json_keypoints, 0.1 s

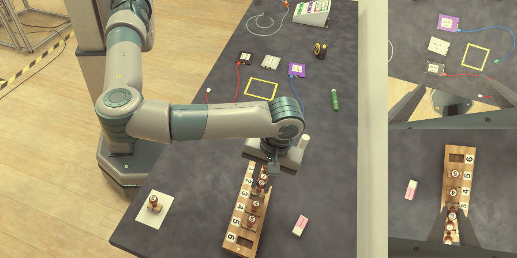R 438 -726 91, 0 0 -100, -88 47 0, 23. L 550 -89 276, 0 0 -100, 0 -100 0, 128. Base. Camera 228 -1111 755, 5 67 -74, 100 -6 1
{"right": {"points": [437.8, -725.9, 210.7, 457.3, -736.5, 90.8, 419.1, -716.1, 90.6]}, "left": {"points": [550.4, -89.7, 395.7, 550.2, -163.4, 275.6, 550.2, -15.4, 275.9]}, "base": [0.0, 0.0, 0.000]}

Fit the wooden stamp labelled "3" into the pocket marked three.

{"right": {"points": [441.4, -724.6, 195.5, 459.2, -734.1, 75.6, 424.6, -717.4, 75.3]}, "left": {"points": [550.3, -89.5, 395.8, 550.1, -163.3, 275.7, 550.1, -15.3, 275.9]}}
